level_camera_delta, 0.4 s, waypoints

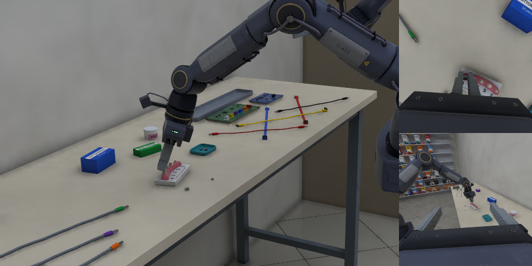R 307 324 1867, -72 7 -69, -69 0 73, 110. L -113 568 1534, -34 94 -1, -3 0 100, 10. Camera 620, -1 30 95, 100 4 0

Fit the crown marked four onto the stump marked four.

R500500500 L500504501500500500490
